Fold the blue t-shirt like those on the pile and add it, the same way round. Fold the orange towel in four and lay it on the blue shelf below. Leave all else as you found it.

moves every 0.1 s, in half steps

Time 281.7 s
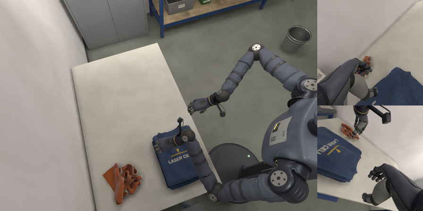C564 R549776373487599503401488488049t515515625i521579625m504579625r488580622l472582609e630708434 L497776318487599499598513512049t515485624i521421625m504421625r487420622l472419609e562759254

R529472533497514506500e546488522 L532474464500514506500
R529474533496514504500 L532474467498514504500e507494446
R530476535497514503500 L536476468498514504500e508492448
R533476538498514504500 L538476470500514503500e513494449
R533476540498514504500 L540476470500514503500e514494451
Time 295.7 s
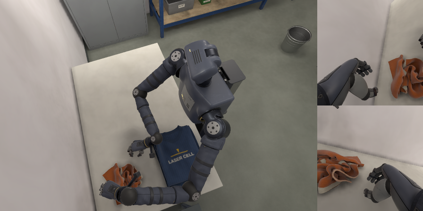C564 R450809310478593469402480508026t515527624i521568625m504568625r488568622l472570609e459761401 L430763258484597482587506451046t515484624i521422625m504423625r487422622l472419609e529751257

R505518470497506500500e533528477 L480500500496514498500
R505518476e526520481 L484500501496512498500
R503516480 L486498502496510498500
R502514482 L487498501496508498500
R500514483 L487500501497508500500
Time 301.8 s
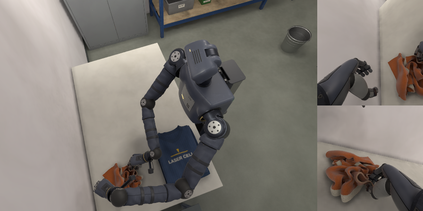C564 R448817292478592469402480509001t517542622i521558625m504557623r488556622l472558609e472763383 L423763258483596478578500438046t515484624i521422625m504423625r487422622l472419609e520746260

Rt502521490i499484494m500496499l500498500
Rt502522490m500496499r500498500l500498500
R500498500t502525487i498481493m500495498
R499498499t503528485i498479492m501494498l500499500
Rt503529484i498478491m501493497r500499500l500499500
Rt503529484r500498500l500498500
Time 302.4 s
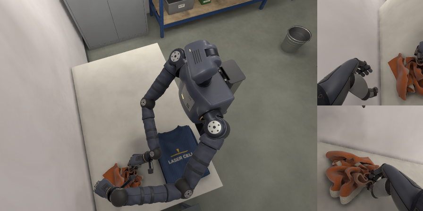C564 R448817291478592469402480509000t514545621i523556625m504556624r488553622l472555609e472763383 L423763258483596478578500438046t515484624i521422625m504423625r487422622l472419609e520746260

Rt504527485m500492497
Ri498479490
hold
Ri498478490l500499500
Ri495480491m501491496r500499500
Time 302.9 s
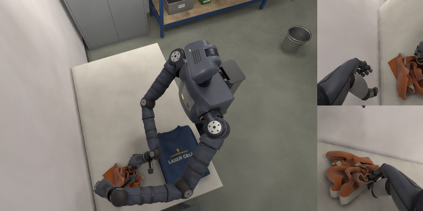C564 R448817291478592469402480509000t513547621i523555625m504556624r488551622l472553609e472763383 L423763258483596478578500438046t515484624i521422625m504423625r487422622l472419609e520746260

hold
hold
R501496507t506526485
R504494516m501491496
R505492523
R505490526
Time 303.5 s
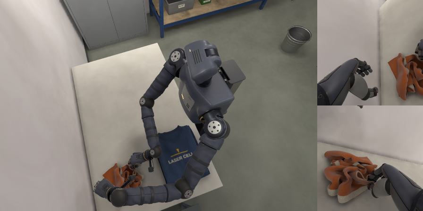C564 R449816294478592469402480509000t513547621i523555625m504556624r488550622l472553609e470763386 L423763258483596478578500438046t515484624i521422625m504423625r487422622l472419609e520746260

R504488527
R505484528503500500500
R505480531506496500500
R504480530507494499500
R502480528508494500500
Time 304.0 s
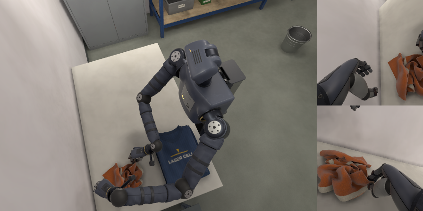C564 R450811302479593471402480506000t513547621i523555625m504556624r488550622l472553609e465763393 L423763258483596478578500438046t515484624i521422625m504423625r487422622l472419609e520746260

R501478527508494500500e477486519
R501480524507494499500e477486516
R501484518506496500500
R500490511503498500500
hold
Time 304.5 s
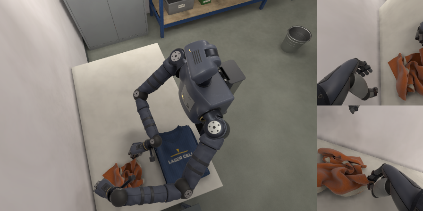C564 R450807308480595476402480501000t513547621i523555625m504556624r488550622l472553609e461761397 L423763258483596478578500438046t515484624i521422625m504423625r487422622l472419609e520747260

hold
hold
hold
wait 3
L499502501
R500498503 L494510508t500497500i500501500m500501500l501501500
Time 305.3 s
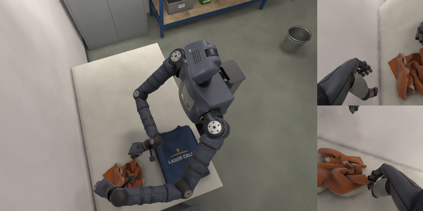C564 R450807308480595476402480501000t513547621i523555625m504556624r488550622l472553609e461761397 L423763258483596478578500438046t515484624i521422625m504423625r487422622l472419609e520747260

R497496506503498500500 L488520517501502499500t500493500i499504500m500502500r500501500
R497496508 L484528524501504499500t500498500i500501500m500501500l500501500
R496496510501498499500 L481532526500504497500r500501500l500501500
R496496510503498497500 L480536528500504497500t500503500i500499500
R497494511504496499500 L478538529501504499500r500501500l500501500
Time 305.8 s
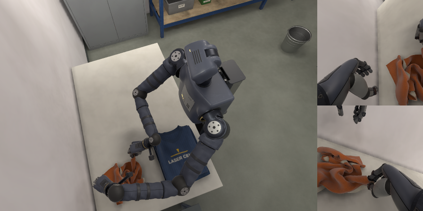C564 R449806310482596477402481499000t513547621i523555625m504556624r488550622l472553609e459760399 L419771264484597480576499435042t515481624i521424625m504424625r487423622l473421609e516749263

R497494511 L478542532503504497500t500501500
R495496513503498500500 L477544531502504496500r500501500l500501500
R495494513504496499500 L477544531500504497500t500495500i500502500m500501500r500501500
R495492513504496499500 L475544529500506497500t500499500r500501500l500501500
R495494513504496499500 L477546528500506497500t500496500i500502500r500501500
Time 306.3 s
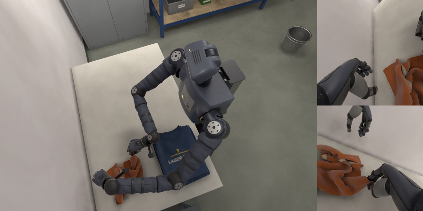C564 R448804314483596480402482495000t513547621i523555625m504556624r488550622l472553609e457759402 L412784273486597482573497432040t515480624i521425625m504425625r488424622l473422609e510752270

R495494513 L478546524503504497500t500501500i500499500r500501500l500501500
R497494514501498499500 L481546521503504497500i500500501m500501500r500501500
R497494514504496499500 L483544519500504497500t500501500i500500501m501500500r500501500l500501500
R495494513 L481542518499504499500t500495500i500503500m500501500
R497494511501498499500 L481542515500504497500t500501500i500502499m500500501r500501500l500501500
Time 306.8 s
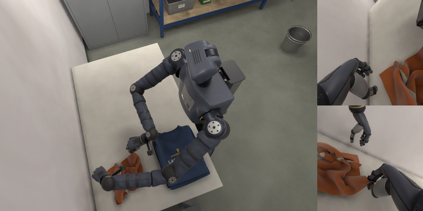C564 R447803317484597482402483491000t513547621i523555625m504556624r488550622l472553609e455758405 L407796279489598483570496429038t515479624i521426626m504425625r488425622l472423609e504753277

R497496511501498499500e491490511 L483540514t500501500m500501500
R497496511503496500500 L487538512499502499500t500501500m500502500r500501500l500501500
R497494511 L488534511499502499500
R498494510501498499500 L488532508500502497500m500501500l500501500
R498496510501498499500 L489528505t500495500i500502500m500501500
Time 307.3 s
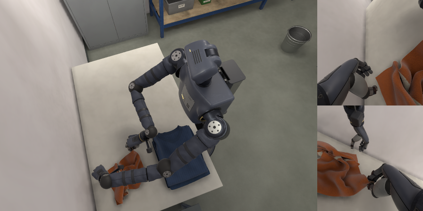C564 R446801320486598484402484489000t513547621i523555625m504556624r488550622l472553609e453756408 L403807282491598484568494427037t515479624i521427625m504427625r488427622l472424609e498752285

R497496508501498499500 L490524504499502499500t500499500i500500501
R498498507 L493522504t500501500
R500498506 L494516503500502500500i500499500
L499510501m500499500
hold
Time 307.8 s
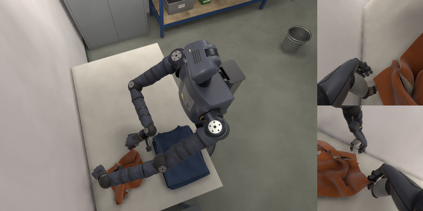C564 R446801322486598484402484488000t513547621i523555625m504556624r488550622l472553609e452756410 L401812283491598484567494426036t515479624i521427625m504428625r488427622l472425609e494749290

hold
hold
R500504500 L501504499
R500516500e497514500 L500516500e497512500
R500528500e497526500 L500528500e497526500
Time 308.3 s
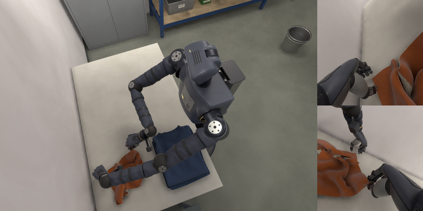C564 R446803322486598484402484488000t513547621i523555625m504556624r488550622l472553609e452757410 L401815283491598483567493426037t515479624i521427625m504427625r488427622l472425609e494750290

R500528500e497530500 L500528500e499530499
R500514500e500518500 L500514500e499520499
Le499506499
hold
L500500500
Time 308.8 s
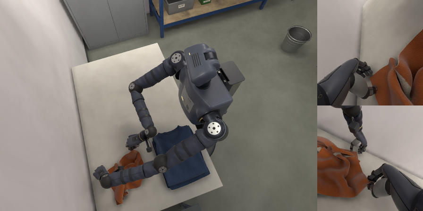C564 R446806322486598484402484488000t513547621i523555625m504556624r488550622l472553609e452761410 L401817282491598483567493426037t515479624i521427625m504427625r488427622l472425609e494754290

hold
hold
L501502501
L503504503499500501500
L504506504
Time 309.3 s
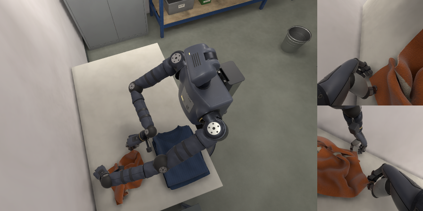C564 R446806322486598484402484488000t513547621i523555625m504556624r488550622l472553609e452761410 L401818283491598483567493426037t515479624i521427625m504427625r488427622l472425609e494755290

L504508504499500501500
L503508506497502503500
L501506504
L500504503499500501500
L501502501
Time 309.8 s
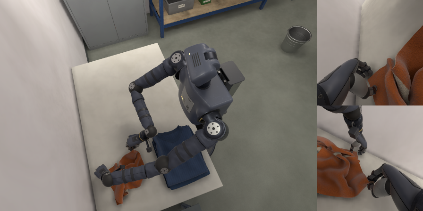C564 R446806322486598484402484488000t513547621i523555625m504556624r488550622l472553609e452761410 L401819284489598481567493426036t515479624i521428625m504427625r488427622l472425609e496758289

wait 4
L500504500
Li501500500
L499506499
hold
L501506499499500499500i500499501
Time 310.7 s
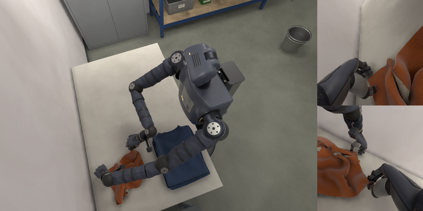C564 R446806322486598484402484488000t513547621i523555625m504556624r488550622l472553609e452761410 L401819284489598481567494426036t515479624i521428625m504427625r488427622l472425609e496757289

hold
hold
L501506499i500498500
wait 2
Lt500499500i500500501m500502500r500502500l500501500
Lt500497500i500501500m500501500l500502500
L503506497t501490498i500505499m500503499r500503500l500503500
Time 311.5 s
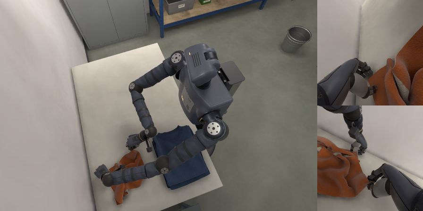C564 R446806322486598484402484488000t513547621i523555625m504556624r488550622l472553609e452761410 L401819284489598481567493426034t515477624i521428625m504428625r488428622l472426609e496758289

Lt501482496i500509498m500505499
L503506494t502479494i500512497m500506498r500505500l500505500
L503504494t502481493i500512497m500507498r500506500l500506500
Lt501486495i500509498m500506499r500506500l500506500
L501500499t500494498r500505500l500505500
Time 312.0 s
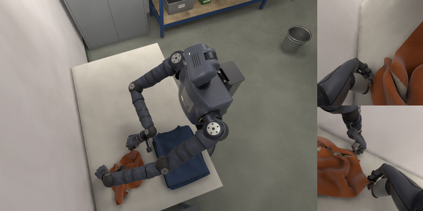C564 R446806322486598484402484488000t513547621i523555625m504556624r488550622l472553609e452761410 L402820283489598481567493426000t517452617i521443622m504438623r488436622l472434609e497758288

L501500499t499504503i500500501m500502501r500504500l500504500
L503502497t499512506i500497502m500499502r500504500l500504500
L503504497i500498502m500500501r500504500l500504500
L502506496t499505502i500499501
L502506496t499507503i500496502m500500501r500498500l500498500
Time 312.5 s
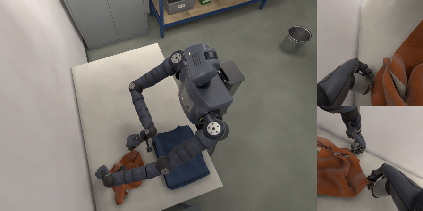C564 R446806322486598484402484488000t513547621i523555625m504556624r488550622l472553609e452761410 L402820283489598481567493426007t516462622i521442624m504438625r488442622l472440609e497758288

L503506494t500503501i500497501r500501500l500501500
Lt500497500i500499501m500501500
L504508496t501489496i500504499m500503498r500503500l500503500
L504506496t502485495i500507498m500504498
L504506496t502484493i500508497m500505498
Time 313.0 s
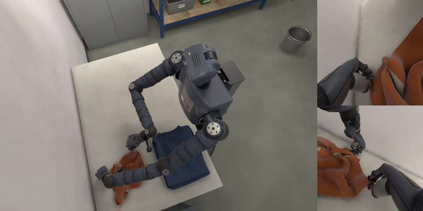C564 R446806322486598484402484488000t513547621i523555625m504556624r488550622l472553609e452761410 L403820282489598481567493426000t516454620i521444623m504441624r488443622l472441609e498759287

Lt502482491i499510496m500506498
L503504497t503479489i499513495m501506498r500501500
L503506497l500501500
L504506496t500514506i500496502m500496503r500501500l500502500
Lt500509506i500501502m499500503r500505500l500506500
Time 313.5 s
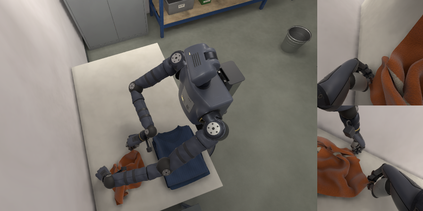C564 R446806322486598484402484488000t513547621i523555625m504556624r488550622l472553609e452761410 L404820281489598481567493426000t515454622i521443625m504443624r488444622l472443609e498759287

Li500502501m499502502r500505500
L503508497t500499501i500504500m500505500r500506500l501506500
Lt500496500i500506500m500506500r500505500l501505500
Lm500506500
Lt501496500i500507499m500506500
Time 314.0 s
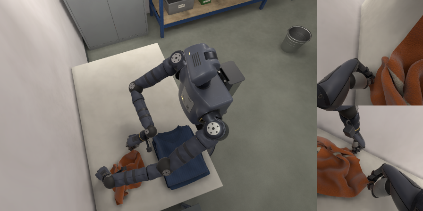C564 R446806322486598484402484488000t513547621i523555625m504556624r488550622l472553609e452761410 L403819281489598481567493426000t514457625i521447626m504450626r488452622l473451610e498759286

L503508497t502489496i500509497m501504498
Lt503474488i498516493m501507495
Lt506460479i497523489m501511493
Lt507461479i499524488m501512494
hold
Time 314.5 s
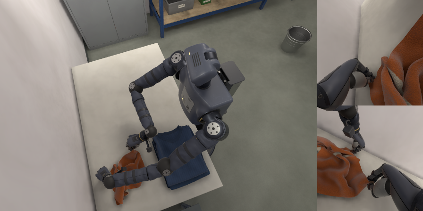C564 R446806322486598484402484488000t513547621i523555625m504556624r488550622l472553609e452761410 L404820281489598481567493426000t513452624i521449626m504451626r488453622l473451610e499759286

hold
L500498500t507465480i497523488m501512493
L503494500t505475488i498517492m501508495r500499500l500498500
L501490499t503499498i499499499m500496498r500492500l498491500
L501488499t501506500i499500499m500498499r500495500l499495500
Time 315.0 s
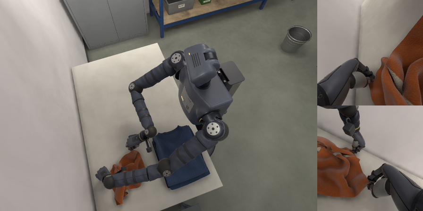C564 R446806322486598484402484488000t513547621i523555625m504556624r488550622l472553609e452761410 L404818281490598481567493426000t514453624i521446626m504448625r488448622l472446609e499759286

L501484499t501514500i500491500m500489501r500490500l499490500
L501488499t501508501i500499499m500497500r500497500l501497500
L503490497503500500500t501512501i500491500m500490500r500490500l500493500
L502490496504500502500t500505501i500497500m500497500r500496500l501496500
L503490494504500502500t500511500i500490500m500490500r500491500l499489500
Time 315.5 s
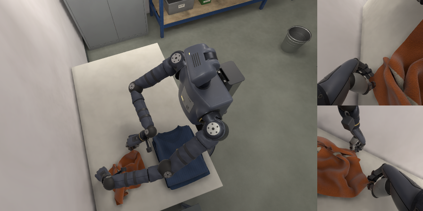C564 R446806322486598484402484488000t513547621i523555625m504556624r488550622l472553609e452761410 L404815280489598483567495426014t515468625i521439626m504438626r488438622l472437610e500759284

L503492494507500502500t500503500i500498500m500498500r500497500l500496500
L504492493507500502500t500509500i500492500m500492500r500491500l501491500
L506492492506500503500t500502500i500498500m500498500r500497500l501497500
L507494493506500503500t500508500i500491500m500492500r500492500l500492499
L507494493507500502500
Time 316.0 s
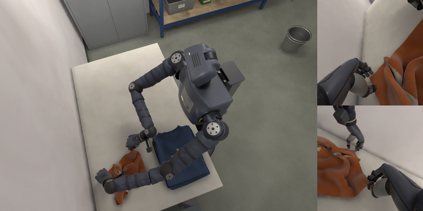C564 R446806322486598484402484488000t513547621i523555625m504556624r488550622l472553609e452761410 L406813278487598489567500426033t515477625i521428626m504429626r487428622l472426609e502760282

hold
hold
hold
hold
L499502499t500502500i500499500m500498500r500498500l501498500
L500504497501500501500t500503500i500498500m500497500r500497500l501497500
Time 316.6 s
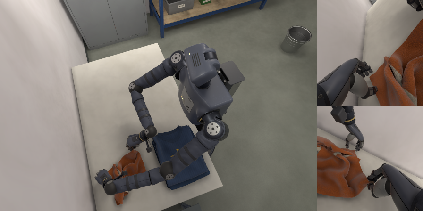C564 R446806322486598484402484488000t513547621i523555625m504556624r488550622l472553609e452761410 L406813278486599490567502426041t515481625i522425626m504425626r487424622l473422609e502759282

L499508496503500503500
L499510496501502504500t500502500
L499510499
L501512499
L501514499
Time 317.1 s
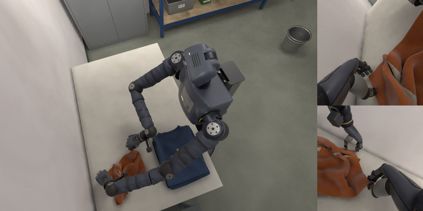C564 R446806322486598484402484488000t513547621i523555625m504556624r488550622l472553609e452761410 L406816277484598491566504425045t515483625i522423626m504423626r487423622l473421609e502760282

L500514500
L499512501
L499510501
hold
hold
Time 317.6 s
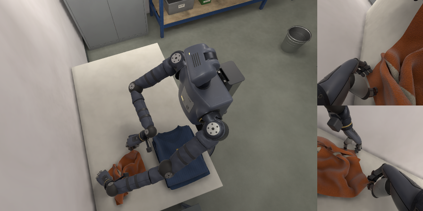C564 R446806322486598484402484488000t513547621i523555625m504556624r488550622l472553609e452761410 L405819277484598491566504425045t515483625i522423626m504423626r487423622l473421609e501760284

hold
L501500499
L500504500
L500504500
L499504499
L499506499i499499500
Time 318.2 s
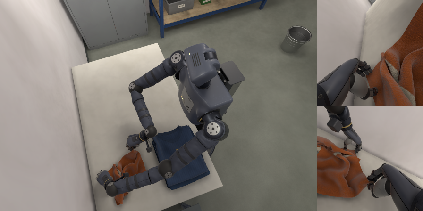C564 R446806322486598484402484488000t513547621i523555625m504556624r488550622l472553609e452761410 L405819277484598491566504425045t515484625i522423626m504423626r487423622l473421609e500759284

Lt501500500
L500506500
hold
hold
L500508500
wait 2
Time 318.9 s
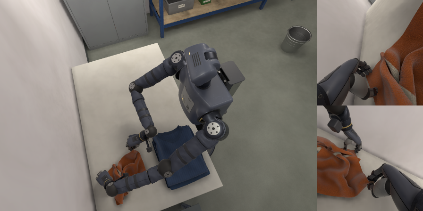C564 R446806322486598484402484488000t513547621i523555625m504556624r488550622l472553609e452761410 L405819277484598491566504425046t515484625i521423626m504423626r487423622l473421609e499759285

Lt500496500i500502500m500501500r500506500l500506500
L501508499t500492499i500504499m500503499
Lt501488498i500506499m500504499
Lt501492499r500503500l500503500
L501508501t501493499i500505500m500503500r500503500
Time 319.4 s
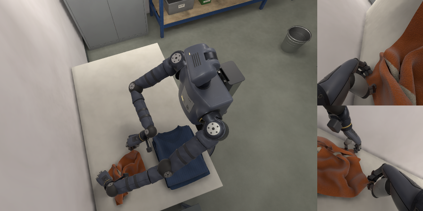C564 R446806322486598484402484488000t513547621i523555625m504556624r488550622l472553609e452761410 L405820276484598491566504425032t515474623i520428625m504427625r487429622l473428609e499759285

L503508500t501497500r500503500l500503500
Lt501500500i500502500m500502500r500503500l500503500
L501510499t500501501m500502500r500503500l500503500
Lt500502501m500501500r500501500
Lt500504501i501499501m500499501r500498500l500498500
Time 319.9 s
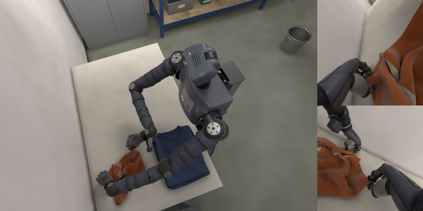C564 R446806322486598484402484488000t513547621i523555625m504556624r488550622l472553609e452761410 L405820277484598491566504425027t515472623i520430625m504430625r487433622l473431609e499758285

L504510499m500499501r500496500l500496500
Lt500505501r500496500l500496500
L504512499501500499500t500500501i500501500m500501500r500504500l500504500
L504512499t501495499i500503499m500502499
L504510499t501491498i500505499m500503499
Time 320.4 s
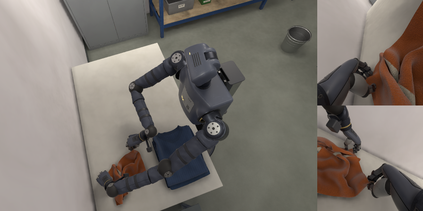C564 R446806322486598484402484488000t513547621i523555625m504556624r488550622l472553609e452761410 L405820276484598492566505425026t514472623i521431625m504430625r487434622l473432609e499759284

Lt501493498
L503510497t501492498i500505499m500503499
Lt501491498i500506499m500503499r500501500l500501500
Lt502486496i500509498m500505499
Lt502487496i500509498m500505499r500502500l500502500
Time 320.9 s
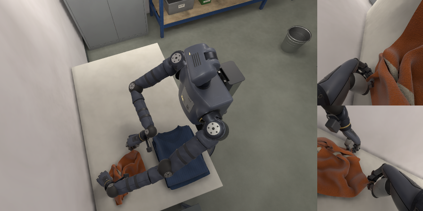C564 R446806322486598484402484488000t513547621i523555625m504556624r488550622l472553609e452761410 L405820276484598492566505425005t516458620i521439623m504436624r488436622l473434609e499759284

Lt501488495i500509498m500505499r500503500l500503500
L504508499t501491497i500507499l500503500
Lt501490496i500508498m500503500r500503500l500503500
L504510496t501491497m500503500
Lt501488495i499510497m500504499r500502500l500502500
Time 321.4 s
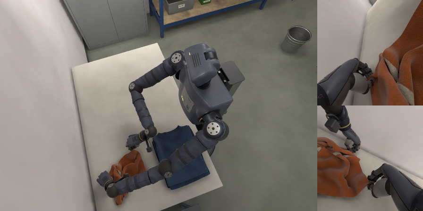C564 R446806322486598484402484488000t513547621i523555625m504556624r488550622l472553609e452761410 L405820276483598492566505425003t517457621i521439624m504439624r488440622l473438609e500759284

Lr500502500l500502500
Lt502483493i499513496m500505499
L504512496i500513496
Lt503477488i500517494m501507498r500501500l500501500
L504512496t503477488m501508497r500502500l500502500
Lt503475487i499519493m501508497
Lt503475486m500508497r500502500l500502500
L504512496t503474486i499520493m500509497
